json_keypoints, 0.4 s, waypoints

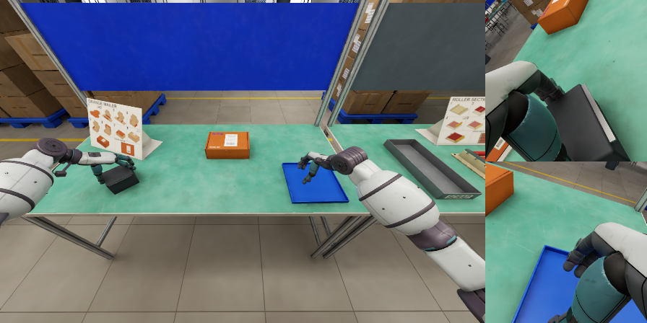R 699 -304 79, 1 29 -96, 100 -8 -1, 76, tips 21 10 153, 30 106 155, 6 107 154. L 703 626 72, 8 3 -100, -67 74 -4, 119, tips 18 10 153, 30 -131 153, 7 -127 154. Base. Head 0 45. Camera 172 -1 689, 71 0 -71, 0 -100 0
{"right": {"points": [697.7, -338.7, 193.6, 651.7, -299.8, 79.4, 747.0, -307.5, 78.4], "thumb": [21.4, 10.1, 153.4], "index": [29.9, 105.7, 154.6], "middle": [5.9, 106.5, 154.3]}, "left": {"points": [693.0, 623.3, 191.3, 656.5, 677.9, 69.3, 749.0, 574.6, 74.2], "thumb": [18.4, 10.3, 152.5], "index": [29.9, -131.3, 152.8], "middle": [7.4, -126.5, 154.2]}, "base": [0.0, 0.0, 0.000], "head": [-0.002, 0.785]}

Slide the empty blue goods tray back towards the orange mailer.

{"right": {"points": [698.0, -338.8, 192.8, 651.4, -300.1, 78.7, 746.8, -307.4, 77.4], "thumb": [21.0, 9.8, 153.2], "index": [29.9, 105.9, 154.6], "middle": [5.8, 106.0, 154.3]}, "left": {"points": [688.8, 618.4, 190.2, 675.5, 678.0, 69.9, 727.2, 566.0, 72.0], "thumb": [11.4, -32.7, 155.5], "index": [32.7, -105.5, 158.7], "middle": [7.3, -111.2, 154.3]}, "base": [-0.1, -0.1, 0.001]}
